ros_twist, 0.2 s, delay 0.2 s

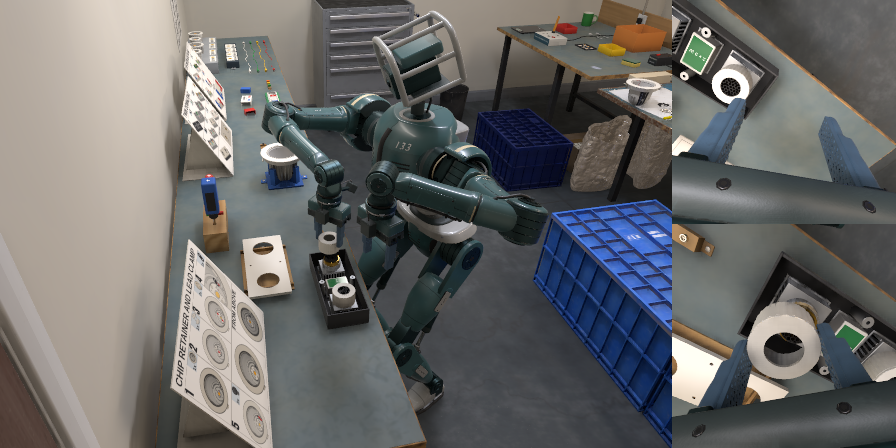R 358 55 125, 0 -1 -100, -42 91 -1, 58. L 365 289 223, 0 0 -100, -8 100 0, 67. Base. Camera 950 1037 971, -44 -70 -57, -85 53 0

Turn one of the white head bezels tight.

right_twist: {linear: {x: 0.001, y: 0.004, z: -0.003}, angular: {x: 0.00, y: 0.00, z: 0.00}}
right_gripper: {position: 0.050}
left_twist: {linear: {x: -0.003, y: 0.002, z: 0.006}, angular: {x: 0.03, y: -0.01, z: 0.03}}
left_gripper: {position: 0.067}
cmd_vel: {linear: {x: 0.000, y: 0.000}, angular: {z: 0.00}}
